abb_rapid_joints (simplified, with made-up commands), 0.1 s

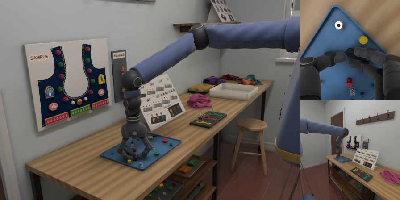R joints 91 7 -112 87 -68 2 130, 752 108 11, 0 0 -100, 76 65 0, 8, tips 0 -18 159, 15 18 161, -15 7 160. Torso joints 728. Camera 3 915 581, 61 -75 -26, -78 -62 -4
MoveAbsJ [91.1,7.4,-112.1,87.2,-67.9,1.8,129.9], v10, fine, tool0;
g_MoveTo 8.2;
Set_thumb [0.0,-18.1,159.4];
Set_index [15.2,17.9,161.4];
Set_middle [-15.2,7.3,159.9];
Set_torso [727.9];

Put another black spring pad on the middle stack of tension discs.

g_MoveTo 4.6;
Set_thumb [0.0,-16.4,157.2];
Set_index [15.2,14.7,159.0];
Set_middle [-15.2,6.6,158.9];
